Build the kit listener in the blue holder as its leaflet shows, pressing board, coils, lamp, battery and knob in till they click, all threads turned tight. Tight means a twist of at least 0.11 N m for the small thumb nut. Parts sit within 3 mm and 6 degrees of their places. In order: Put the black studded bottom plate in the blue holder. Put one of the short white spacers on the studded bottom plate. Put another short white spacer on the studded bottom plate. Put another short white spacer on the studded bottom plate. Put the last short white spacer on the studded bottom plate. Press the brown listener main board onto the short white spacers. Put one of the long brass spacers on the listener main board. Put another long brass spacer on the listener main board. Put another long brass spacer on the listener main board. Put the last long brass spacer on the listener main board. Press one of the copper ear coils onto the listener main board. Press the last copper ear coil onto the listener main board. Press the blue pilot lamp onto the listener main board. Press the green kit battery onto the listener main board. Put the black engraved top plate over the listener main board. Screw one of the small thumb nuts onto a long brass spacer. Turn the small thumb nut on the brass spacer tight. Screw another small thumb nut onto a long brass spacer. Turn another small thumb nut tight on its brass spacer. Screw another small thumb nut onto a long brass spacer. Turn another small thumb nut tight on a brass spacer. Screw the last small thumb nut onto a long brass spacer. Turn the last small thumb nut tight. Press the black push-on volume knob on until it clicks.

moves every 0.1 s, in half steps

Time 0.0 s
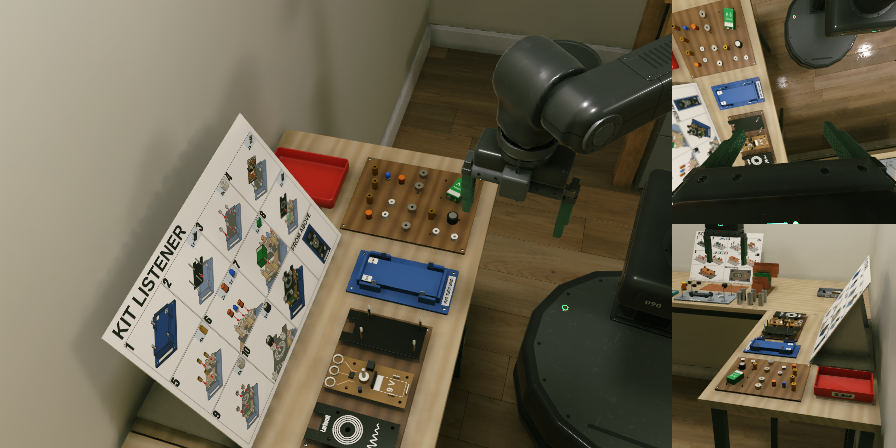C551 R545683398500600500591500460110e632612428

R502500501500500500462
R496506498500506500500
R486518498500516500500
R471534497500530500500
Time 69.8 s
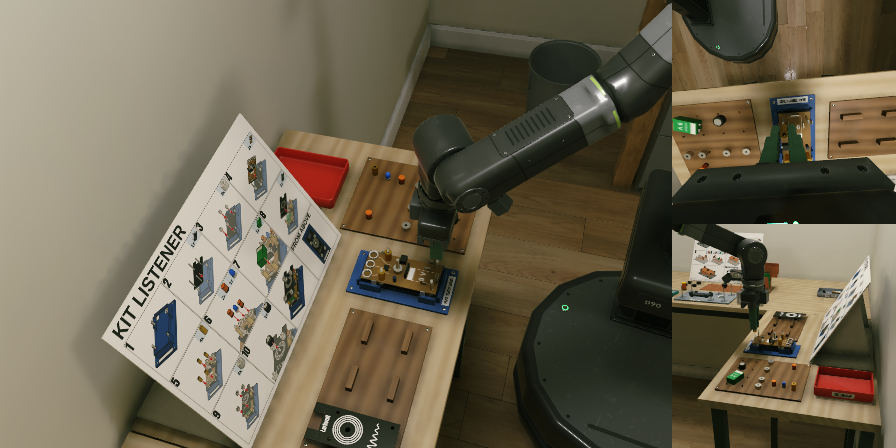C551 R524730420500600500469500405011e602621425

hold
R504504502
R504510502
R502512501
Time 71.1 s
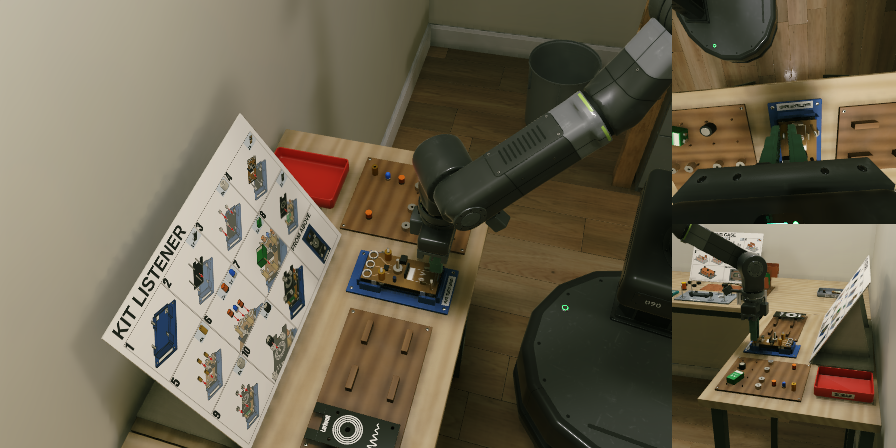C551 R524740420500600500469499405010e598624424

R502498501500500500507
hold
hold
hold
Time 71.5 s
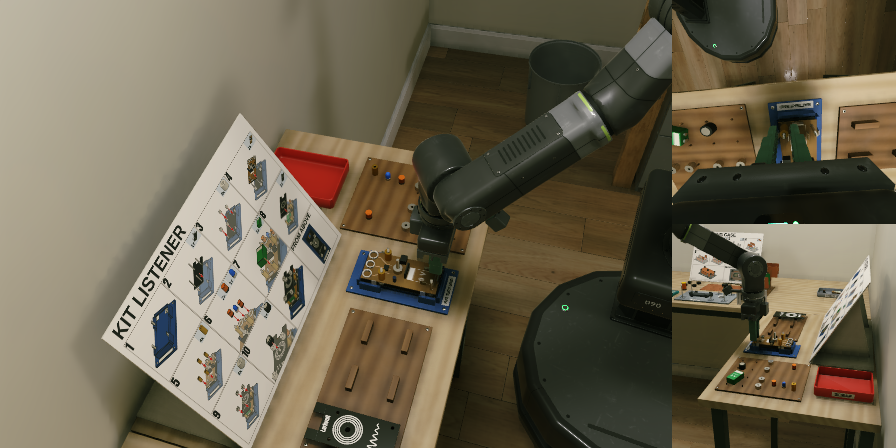C551 R524739420500600500469500405017e598624424

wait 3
R502480501
R501460503
R496448516
R487452536
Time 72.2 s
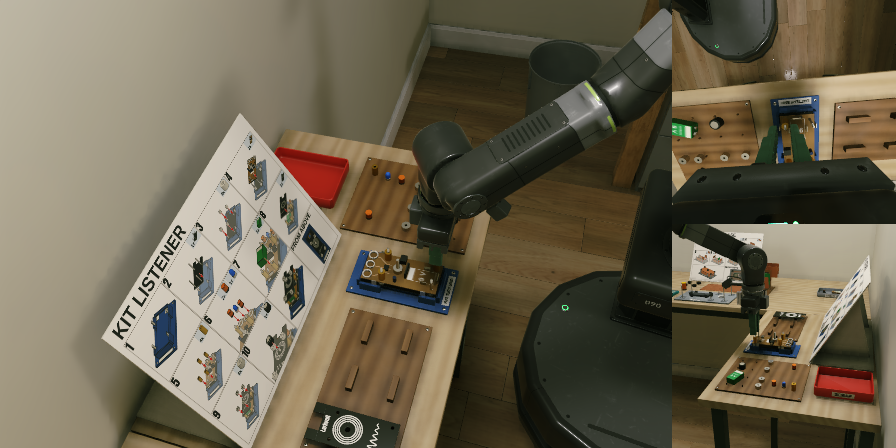C551 R524732422500600500469499405017e601622425

R474472567
R464496591
R461508605
R460508607
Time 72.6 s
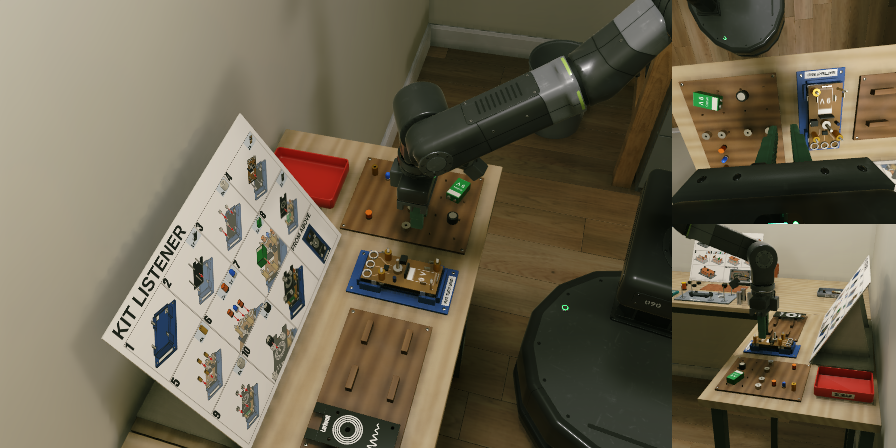C551 R517730440500600499469499405017e596624432

R461508605
R461510605
R460508607
R461510605
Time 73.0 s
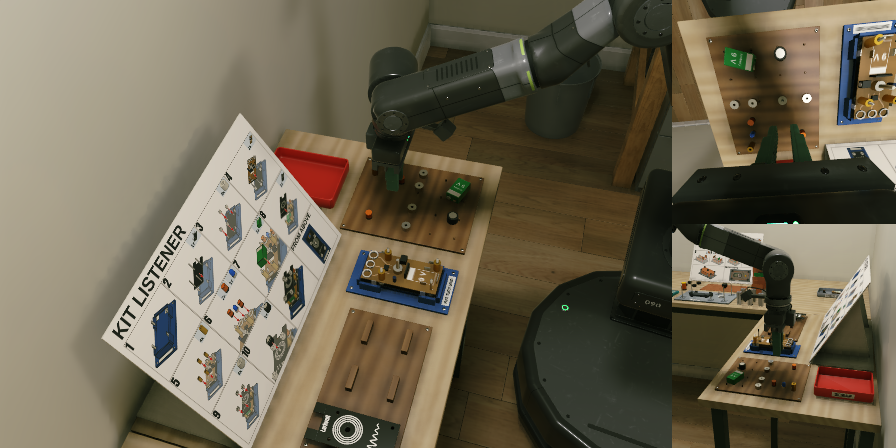C551 R508732463500600499469499405017e587630442

R461516599
R467524586
R480534554
R493536523
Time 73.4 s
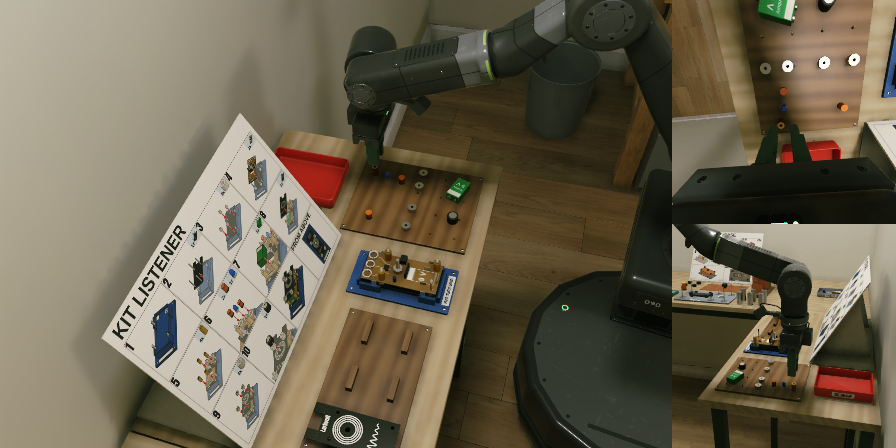C551 R500738481500600499469499405017e578637451

R498522506
hold
R503500499
hold
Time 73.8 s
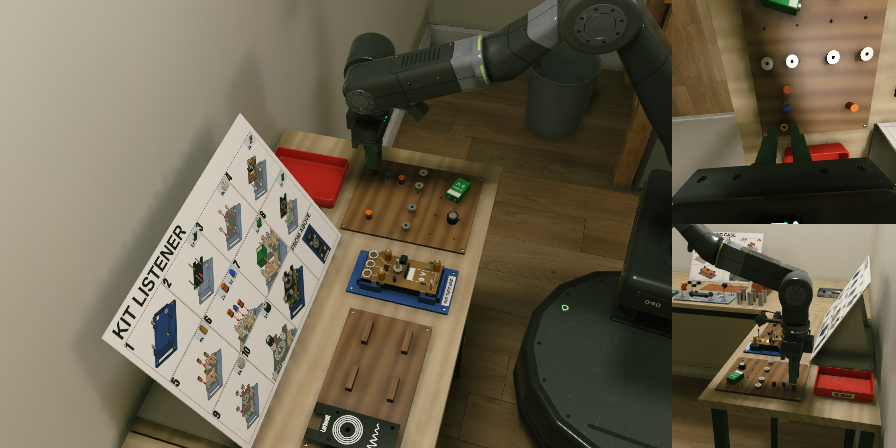C551 R500741482500600500469499405017e576639451

hold
hold
R501510498
R501520498
R501522498
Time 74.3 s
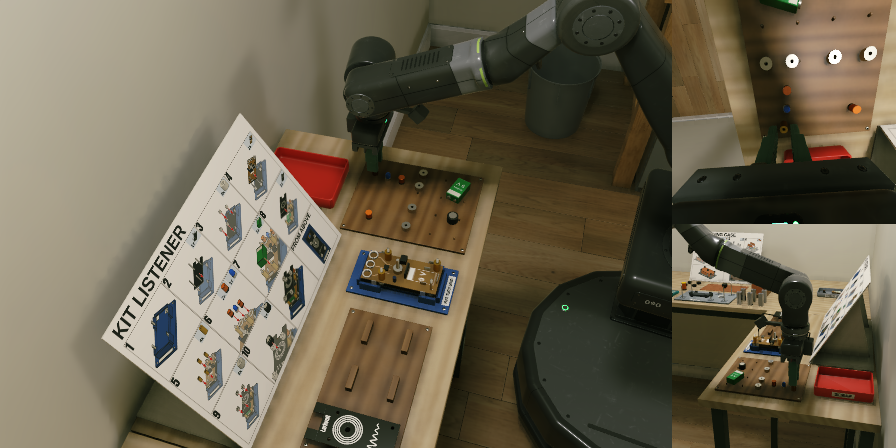C551 R500742482500600500469500405017e576640451

R503518499
R503510499
hold
hold
R500498500500500500483
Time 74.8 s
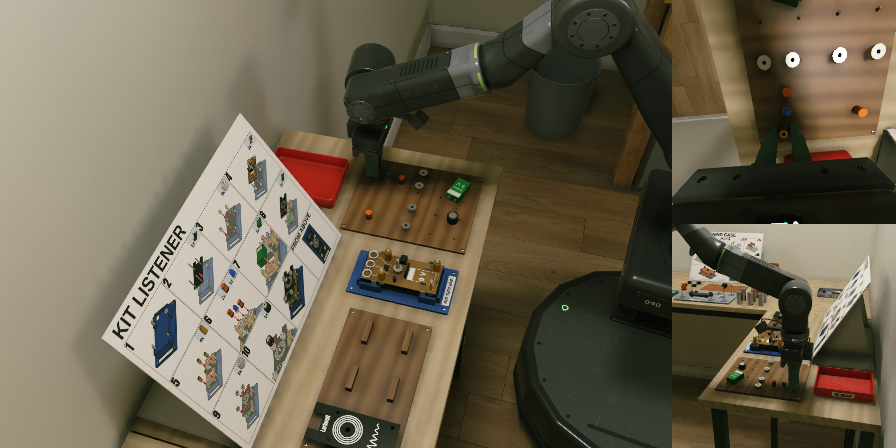C551 R500746482500600500469499405017e575640452

hold
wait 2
R503500499
hold
hold
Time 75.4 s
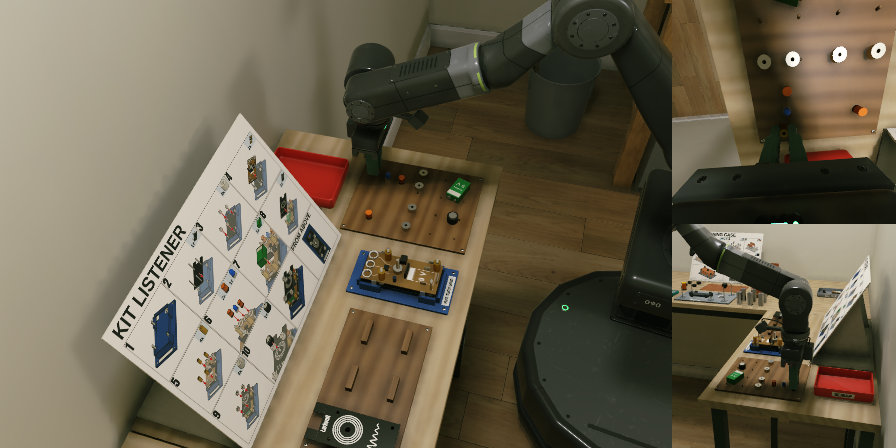C551 R500746482500600500469499405011e575640452

hold
R503482499
R503462497
R505438489
R508428475
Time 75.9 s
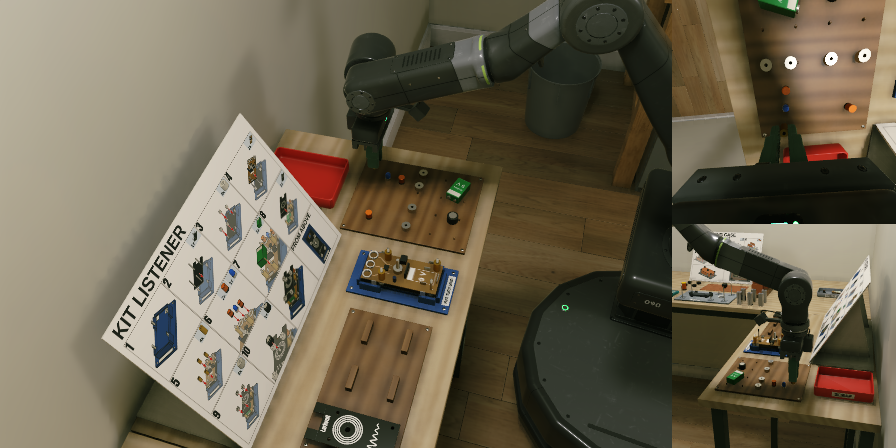C551 R500738481500600499469499405011e578638451

R518442447
R525468419
R529488404
R531496398
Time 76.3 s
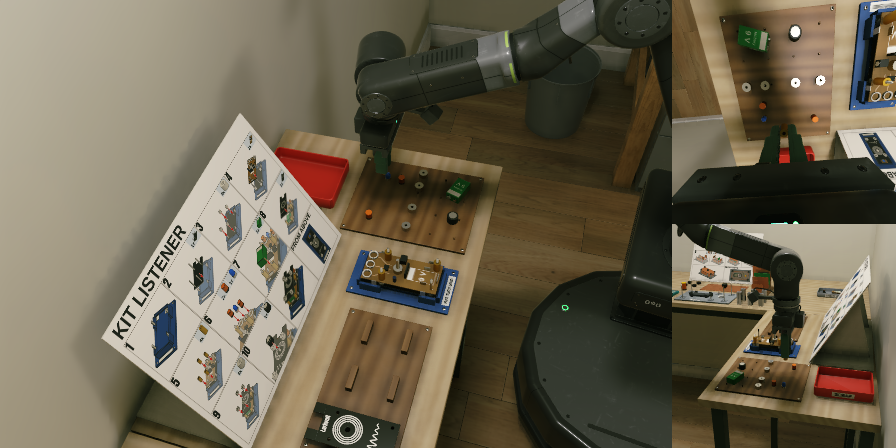C551 R505730466500600500469500405011e585631443

R531498398
R531498398
R531498398
R531498398
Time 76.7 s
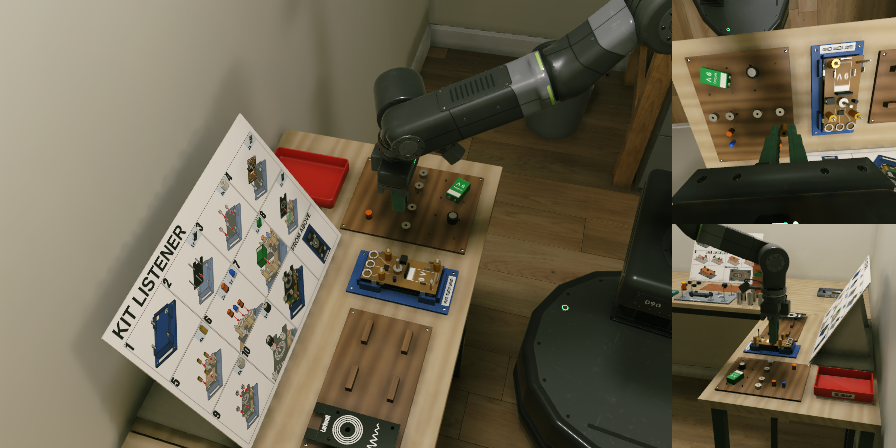C551 R511730443500600500469500405011e592626433

R531500398
R531498398
R530498402
R528498410
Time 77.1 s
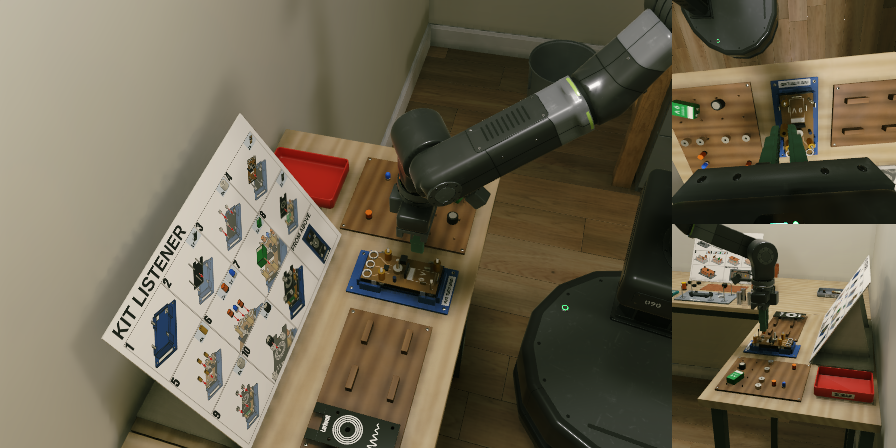C551 R518730421500600500469500405011e597624425

R522498431
R516498455
R508500480
R502498494500500500500
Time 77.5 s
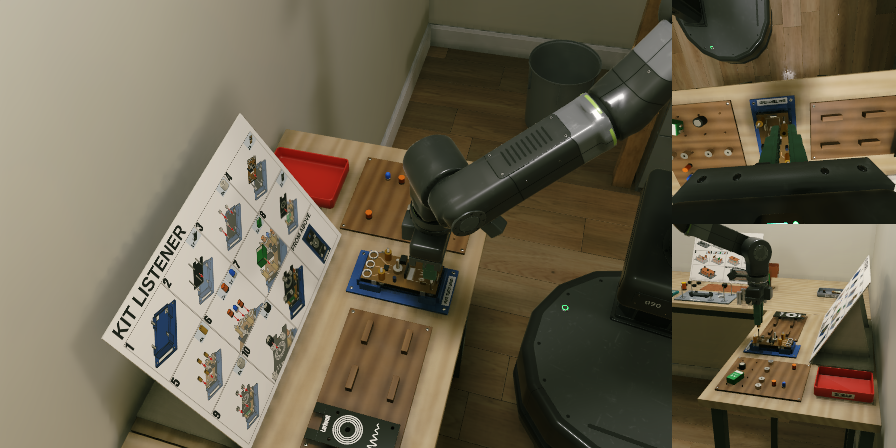C551 R521730410500600500469500405011e600623421

hold
hold
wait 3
R504500502
hold
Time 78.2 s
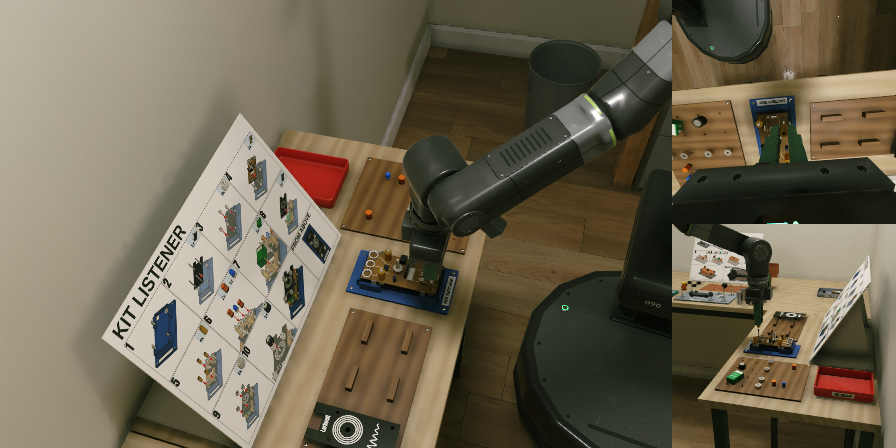C551 R521730410500600500469500405011e600623420

hold
hold
R502502501
R502508501
R502512501
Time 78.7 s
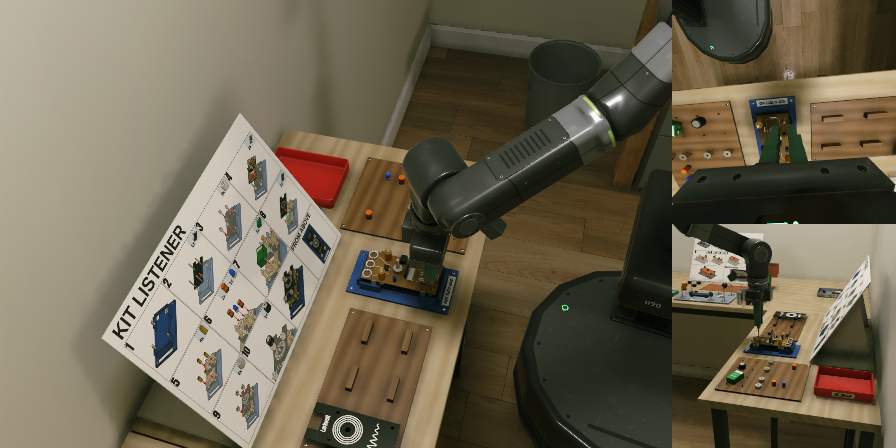C551 R521732411500600500469500405011e599623420

R503514499
R503520499
R502528501
R502530501
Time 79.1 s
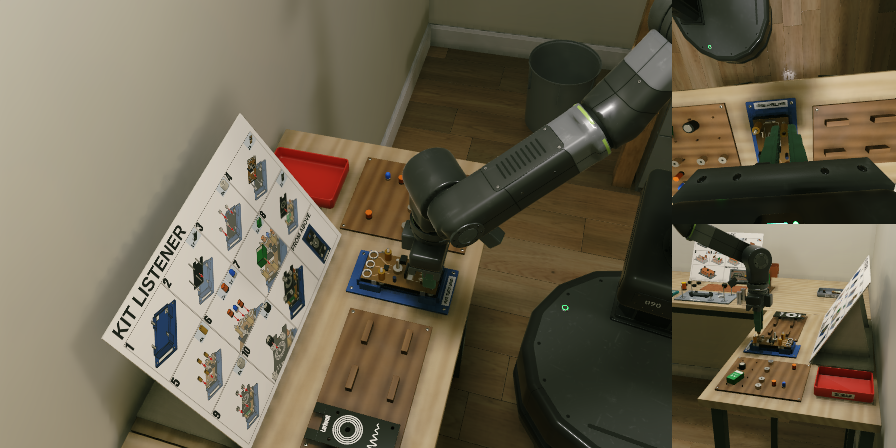C551 R521737411500600500469500405011e597625420

R502524501
R503512499
hold
hold
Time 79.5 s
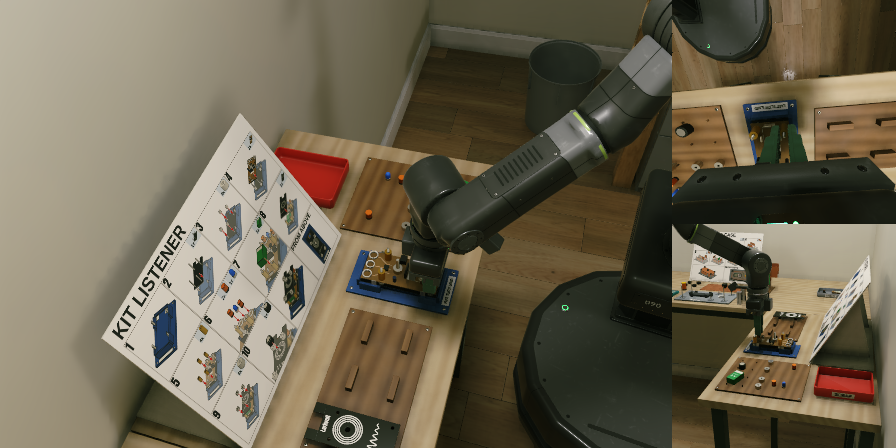C551 R521739410500600500469500405011e595626419

hold
R502498501500500500510
R502498501500500500506
hold
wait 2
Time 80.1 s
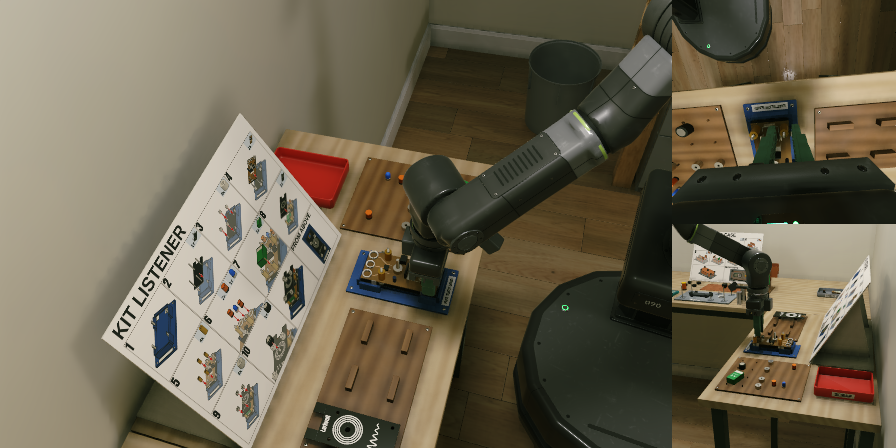C551 R521739410500600500469500405021e595626419

hold
hold
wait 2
R502480501
R501462503
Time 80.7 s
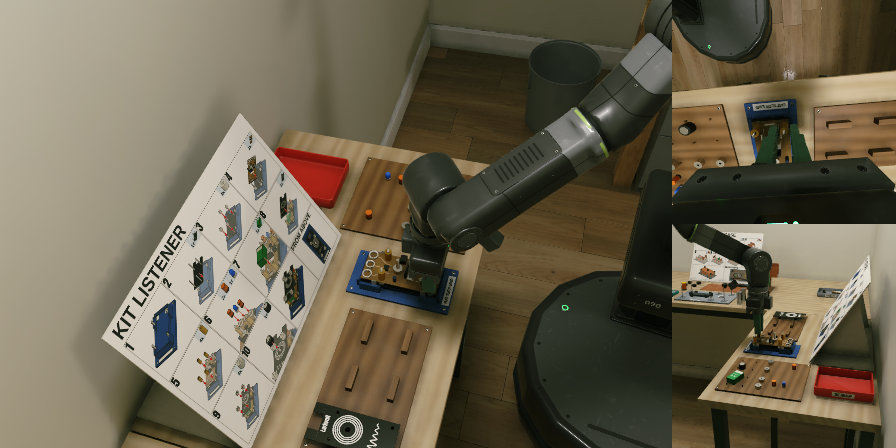C551 R521738410500600500469500405017e596625419

R495450513
R485452531500500500503
R471472559
R458496582
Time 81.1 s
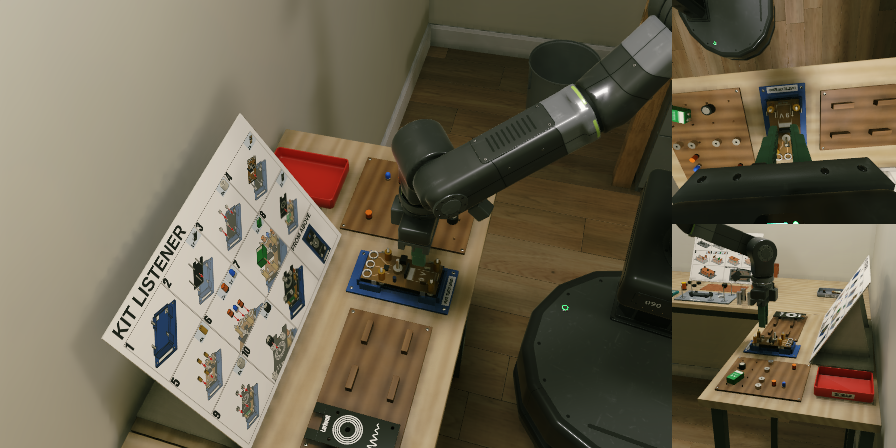C551 R516729420500600500469500405017e597624423

R450510594
R450512596
R449510598
R450512596
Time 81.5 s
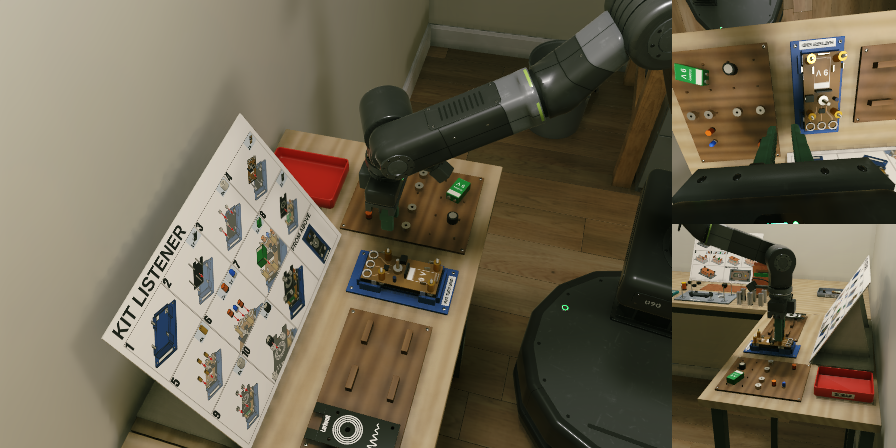C551 R504732441500600500469500405020e587629431

R453520589
R460528576
R475534550
R491534522
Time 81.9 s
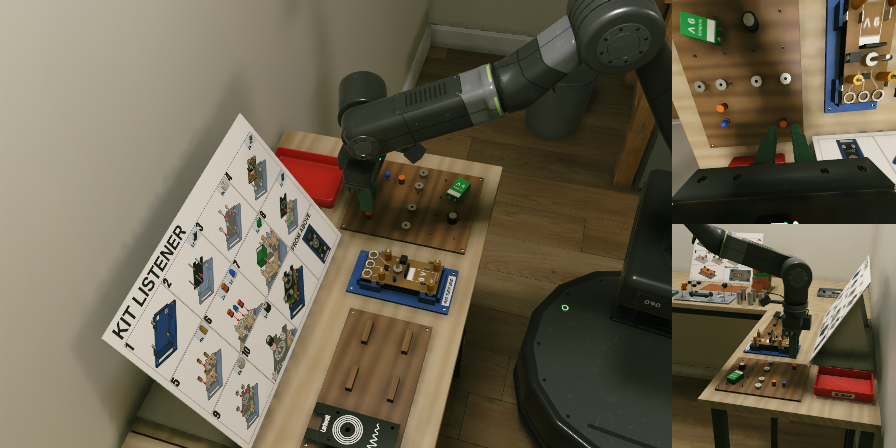C551 R497738455500600500469500405020e578636438

R498522504
hold
R503498499
hold
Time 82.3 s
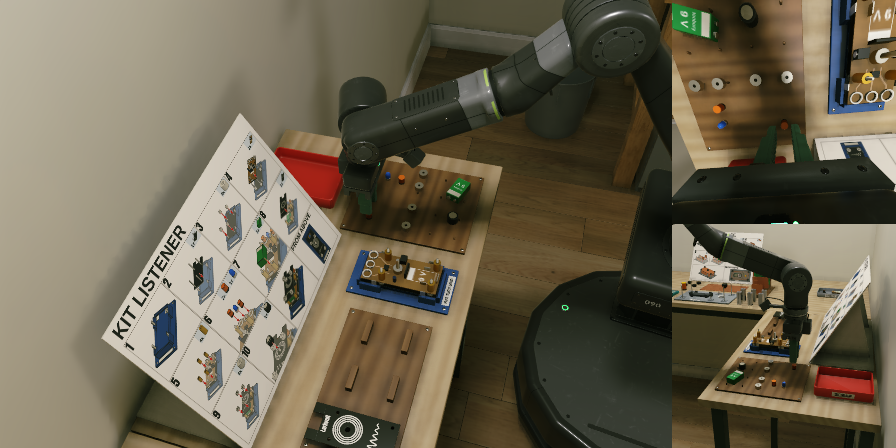C551 R497741455500600500469500405020e576638438

hold
hold
R501512498
R501526498
R501528498
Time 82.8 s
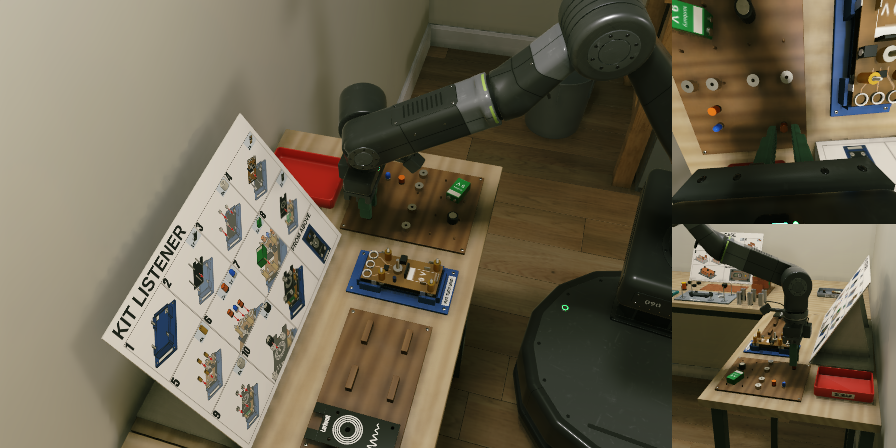C551 R496744455500600500469500405020e575639438

R502522501
R502512501
hold
R503498499
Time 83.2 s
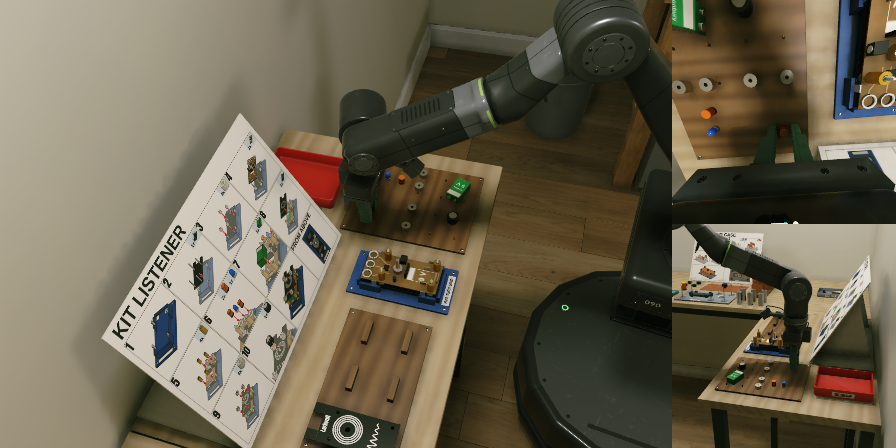C551 R496747455500600500469500405020e574640438

R503498499500502500480
hold
hold
hold
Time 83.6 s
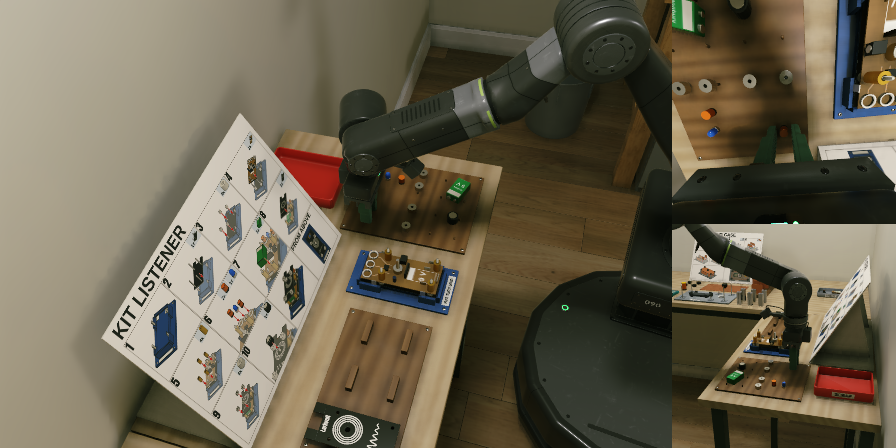C551 R496747455500600500468500405017e574640438

hold
hold
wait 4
R502480501
R502456496
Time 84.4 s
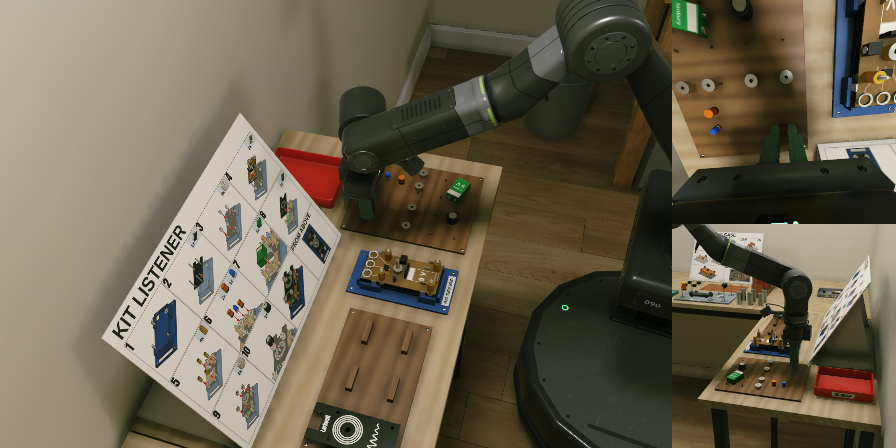C551 R496744455500600500469500405011e575639438

R504434484
R506426466
R506444433
R507476404
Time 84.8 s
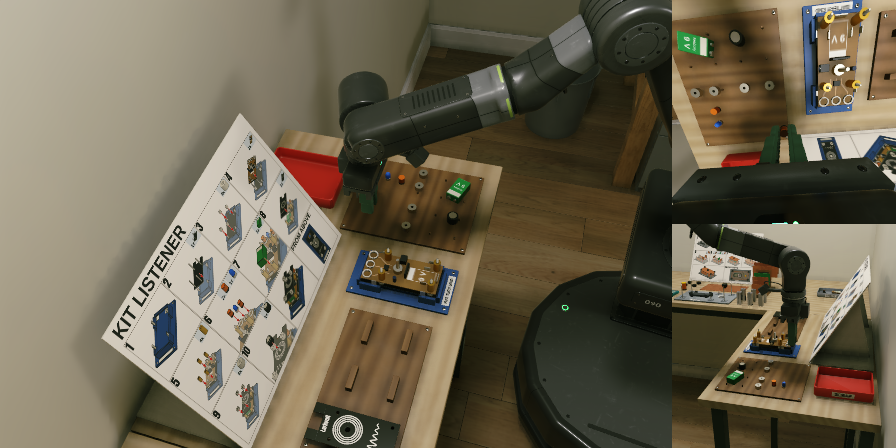C551 R497732447500600500469500405011e581634434

R507496399
R507504414
R506518448
R502530479
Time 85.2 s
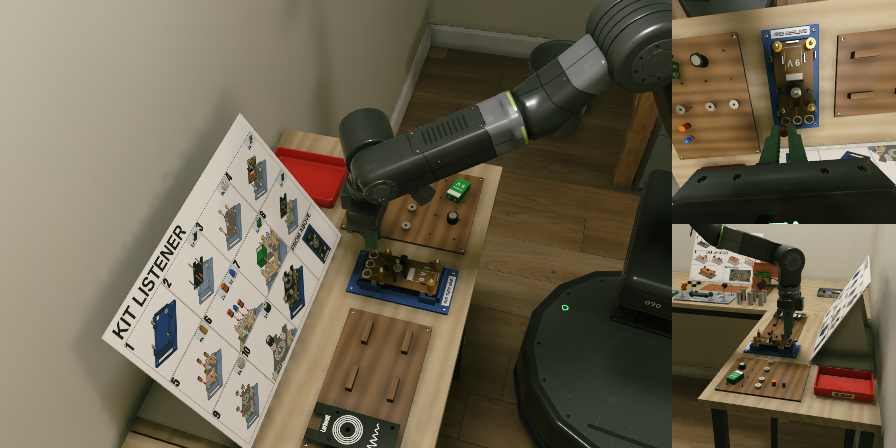C551 R498734429500600500469500405011e582634426

R502522496
hold
hold
hold
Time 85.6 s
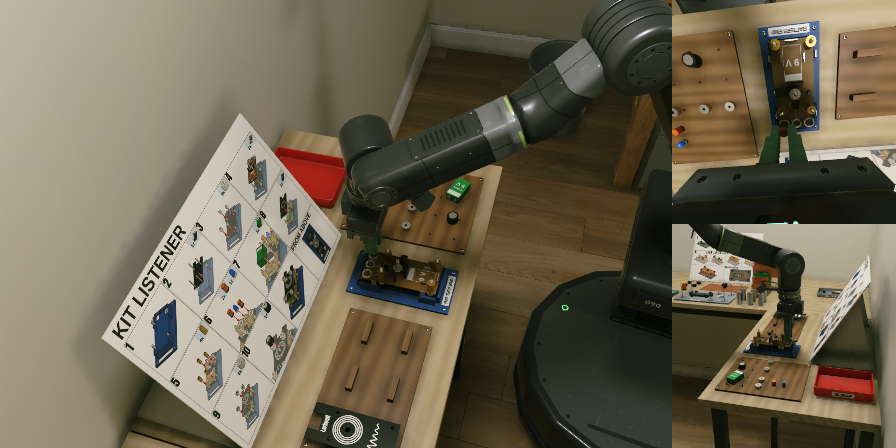C551 R498736429500600500469500405011e581635426

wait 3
R503508499
R503518499
R503520499
R500514500
